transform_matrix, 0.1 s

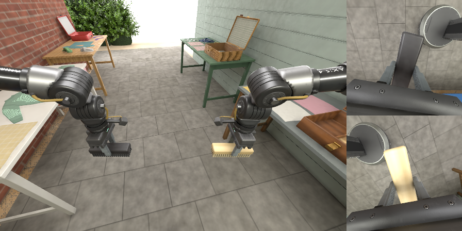R 448 -240 203, 0 0 -100, 100 -1 0, 43. L 450 259 201, 0 0 -100, -100 1 0, 43. Base. Head 0 41. Camera 135 2 655, 75 0 -66, 0 -100 0
right matrix: 0.007 1.000 -0.001 0.448 1.000 -0.007 -0.001 -0.240 -0.001 -0.001 -1.000 0.203; gripper: 0.043
left matrix: -0.008 -1.000 -0.001 0.450 -1.000 0.008 -0.004 0.259 0.004 0.001 -1.000 0.201; gripper: 0.043
base: 0.000 0.000 0.000
head: 0.001 0.722

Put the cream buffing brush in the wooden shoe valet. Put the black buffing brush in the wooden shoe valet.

right matrix: 0.007 1.000 -0.001 0.448 1.000 -0.007 0.000 -0.241 0.000 -0.001 -1.000 0.203; gripper: 0.034
left matrix: -0.007 -1.000 0.000 0.450 -1.000 0.007 -0.003 0.259 0.003 0.000 -1.000 0.202; gripper: 0.033
base: 0.057 -0.003 -0.131
head: 0.000 0.721
